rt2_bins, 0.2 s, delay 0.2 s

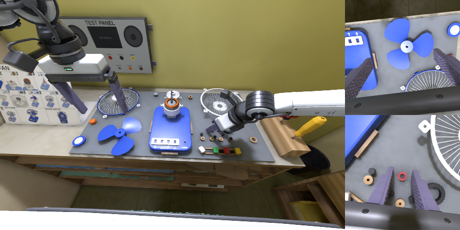R 466 -175 31, 33 18 -93, 49 -87 0, 38. L 403 243 212, 0 0 -100, -5 100 0, 128. Camera 148 3 489, 65 3 -76, 4 -100 0

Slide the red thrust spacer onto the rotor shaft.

0 128 128 128 128 128 128 250 128 128 128 128 128 128 0
